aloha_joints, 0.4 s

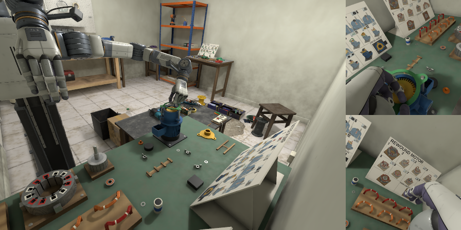R joints 141 -2 -111 104 -80 66 -79, 440 115 387, 0 0 -100, 100 0 0, 96, tips 15 -12 123, 21 106 124, 4 106 125, -13 107 122, -28 104 102. L joints 108 111 -114 85 126 -76 -44, 306 571 189, -19 -40 -89, -93 36 4, 0, tips 18 -35 107, 20 -53 108, 7 -44 64, -10 -43 57, -22 -41 52. Torso joints 705. Base. Camera 920 115 537, -69 54 -48, 59 81 6
[1.890, 1.946, -1.989, 1.482, 2.208, -1.329, -0.774, 0.00, 0.018, -0.035, 0.107, 0.020, -0.053, 0.108, 0.007, -0.044, 0.064, -0.010, -0.043, 0.057, -0.022, -0.041, 0.052, 2.467, -0.041, -1.942, 1.807, -1.404, 1.146, -1.375, 1.00, 0.015, -0.012, 0.123, 0.021, 0.106, 0.124, 0.004, 0.106, 0.125, -0.013, 0.107, 0.122, -0.028, 0.104, 0.102, 0.705, 0.000, 0.000, 0.000]

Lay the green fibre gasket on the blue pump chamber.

[1.890, 1.946, -1.996, 1.483, 2.209, -1.323, -0.780, 0.00, 0.018, -0.039, 0.104, 0.020, -0.048, 0.105, 0.007, -0.045, 0.063, -0.010, -0.043, 0.056, -0.021, -0.041, 0.052, 2.467, -0.041, -1.942, 1.807, -1.404, 1.146, -1.374, 1.00, 0.015, -0.012, 0.123, 0.021, 0.106, 0.124, 0.004, 0.106, 0.125, -0.013, 0.107, 0.122, -0.028, 0.104, 0.102, 0.705, 0.000, 0.000, 0.000]
